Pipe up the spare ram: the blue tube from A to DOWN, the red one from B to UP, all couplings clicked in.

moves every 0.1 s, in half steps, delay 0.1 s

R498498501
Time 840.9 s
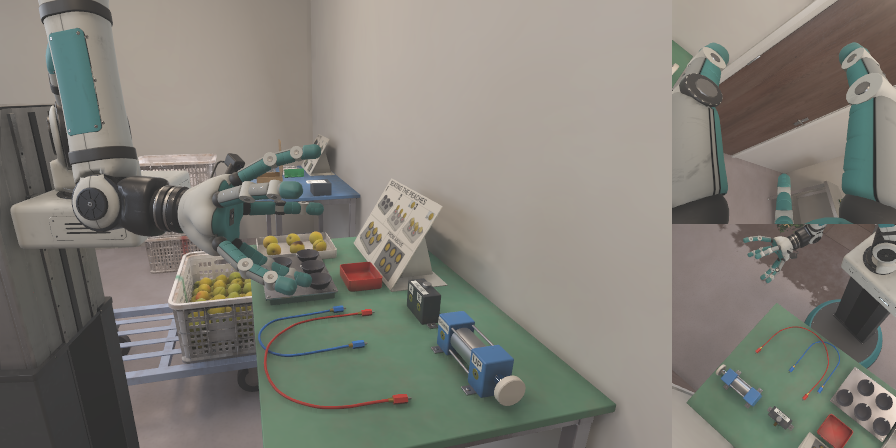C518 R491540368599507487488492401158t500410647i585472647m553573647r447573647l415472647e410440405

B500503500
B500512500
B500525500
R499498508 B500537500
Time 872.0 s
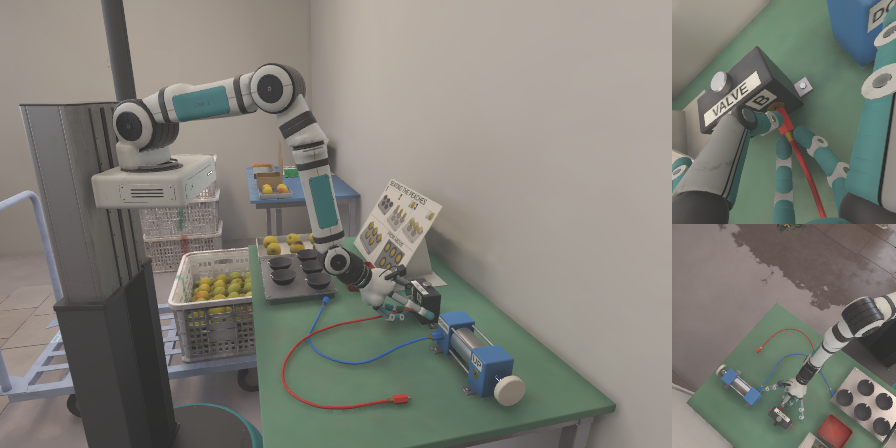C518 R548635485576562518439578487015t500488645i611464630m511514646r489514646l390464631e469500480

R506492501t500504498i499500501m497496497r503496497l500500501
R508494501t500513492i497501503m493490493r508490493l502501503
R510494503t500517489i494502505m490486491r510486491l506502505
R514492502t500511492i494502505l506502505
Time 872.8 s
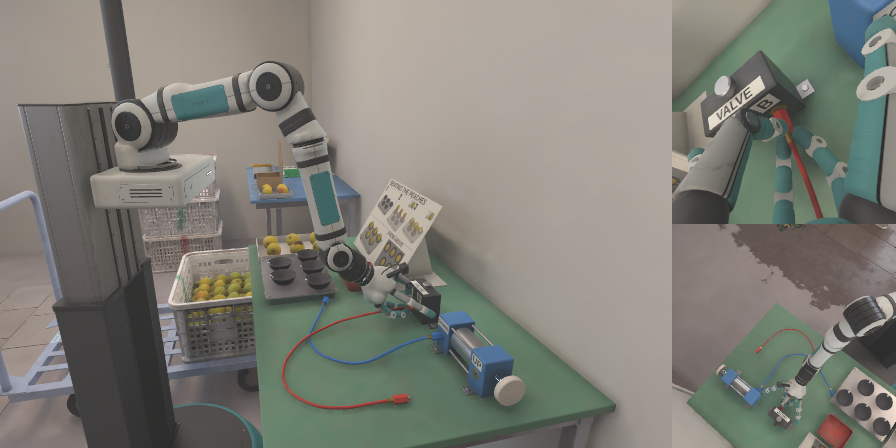C518 R549634485575563518438578487011t500494642i602467638m510514645r490514645l401468641e469499481

Ri500500499l492497494
R517496502i503499498
R517500502i503499498m498495498r502495498l494498495
R517500502i503499498m498495498
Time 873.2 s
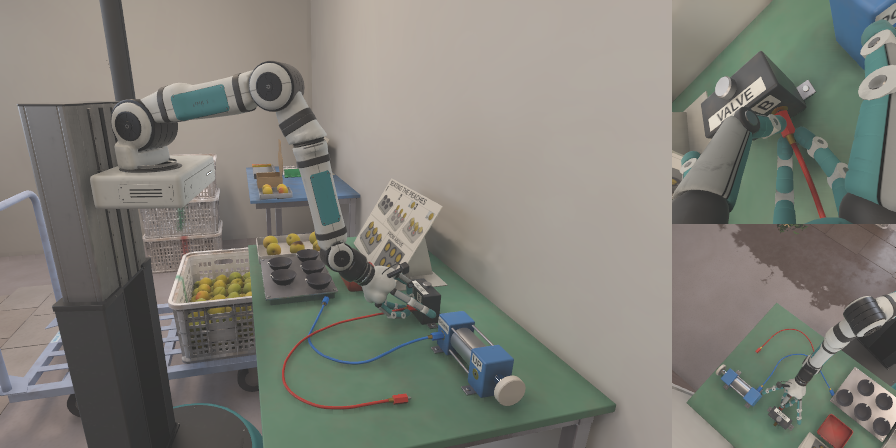C518 R550635485576563518438578487016t500490644i603467637m511516646r490516646l394465635e469499481

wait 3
Rl497499497
Ri501500500
hold
hold
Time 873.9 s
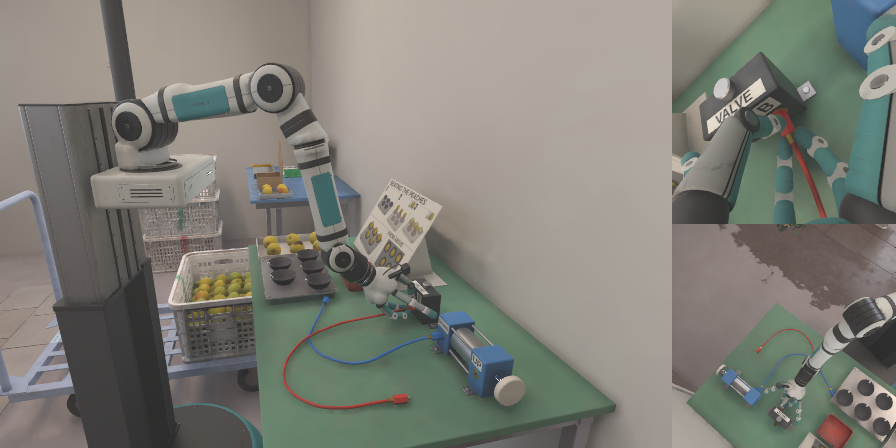C518 R550635485576563518438578487015t500490644i606466635m511515646r490515646l396466637e470500481

Ri502499498
hold
hold
Ri499500500
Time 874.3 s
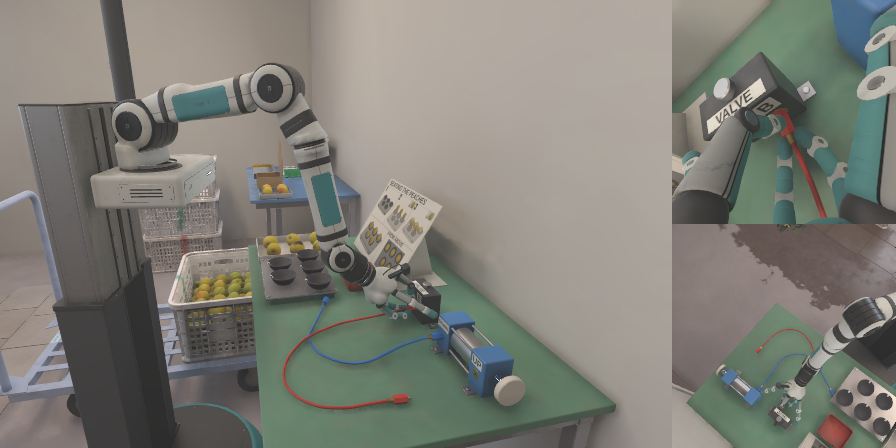C518 R550635485576563518438578487015t500490644i607465634m511515646r490515646l396466637e470500481

Ri498501502
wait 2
Ri501499499
Ri502499498
hold
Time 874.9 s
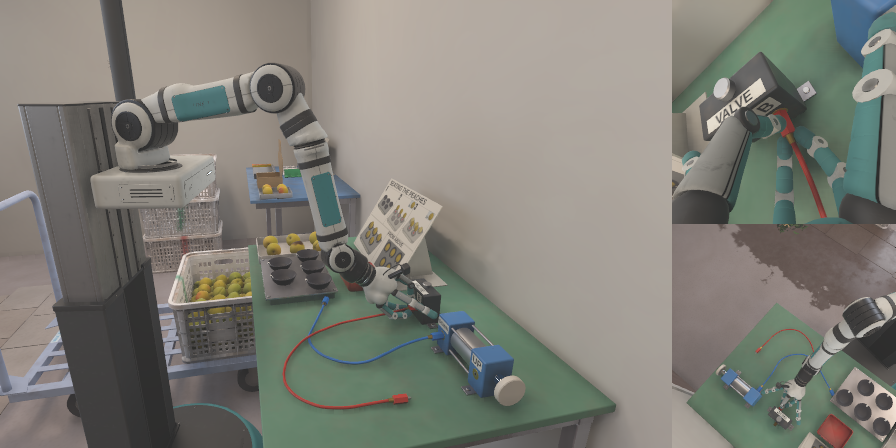C518 R550635485576563518438578487015t500490644i606465635m511515646r490515646l396466637e470500481

hold
Ri499500501
Ri498501501
Ri499500501
hold
Ri499500501
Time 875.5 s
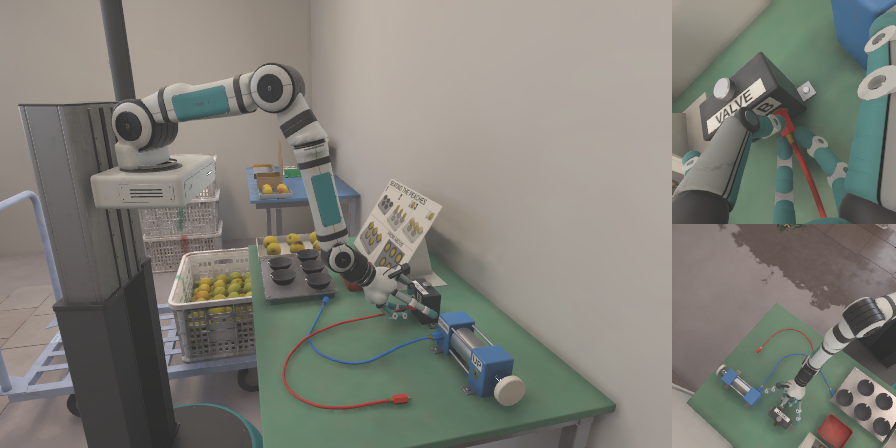C518 R550635485576563518438578487015t500490644i607465634m511515646r490515646l396466637e470500481

Ri501500499
hold
hold
Ri499500500
Ri498501501
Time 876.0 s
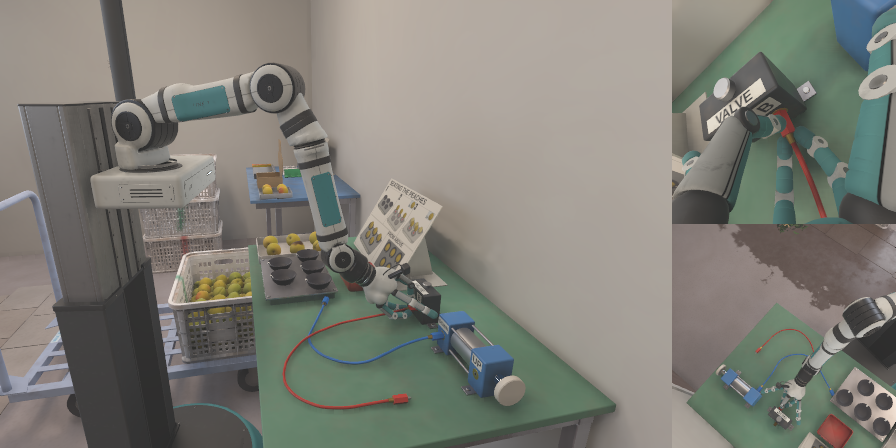C518 R550635485576563518438578487015t500490644i606465635m511515646r490515646l396466637e470500481

Ri498501502
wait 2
Ri499500500
Ri501500499
Ri500500499
hold
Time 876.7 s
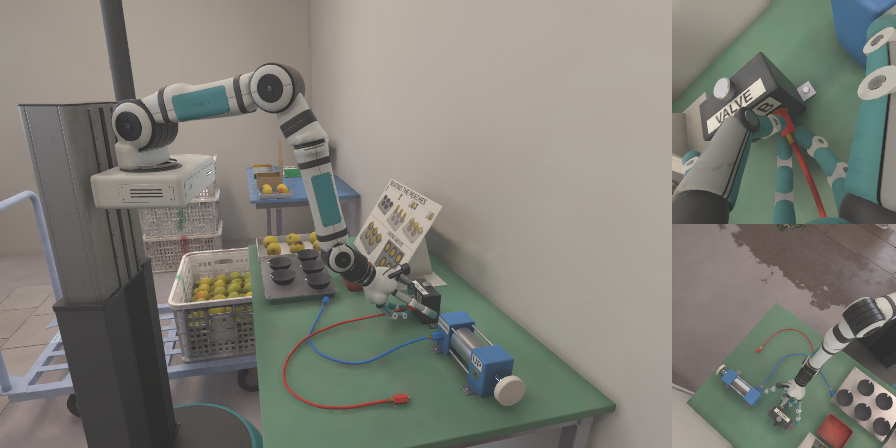C518 R550635485576563518438578487015t500490644i605466635m511515646r490515646l396466637e470500481

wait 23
R506496501i500500501
R502496499
R498496497
R495496496r502497499l496499497
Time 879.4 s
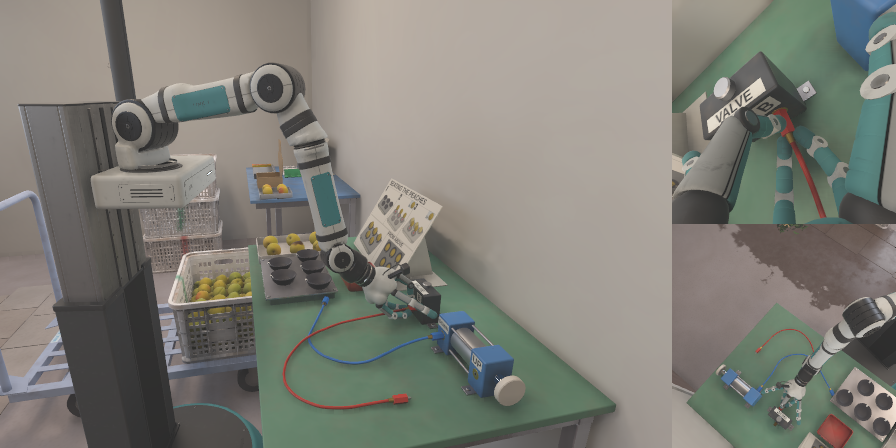C518 R550635485576563518439578487014t500490644i606466635m511514646r490514646l396466637e469499481

R493496498t500496500i501499499m500500499r500500499
Rt500488502i505498496m503505500r497505500
R494496499t500485502i507498494m505508501r495508501l496499496
R492496499t500488502i506498495l496499496
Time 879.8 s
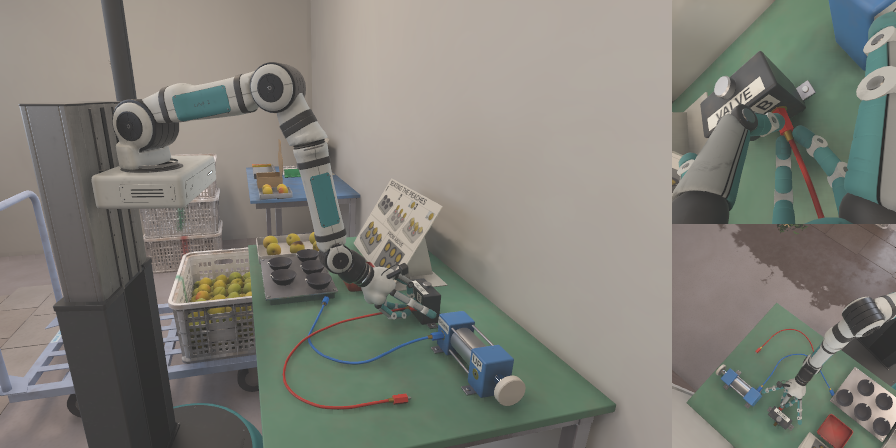C518 R549635485576562518439578487022t500482645i608465633m512516645r488516645l393465634e469499481

R490490497
R490484497l494498495
R492476499
R489472498500498500500t500502500m499499500r501498500
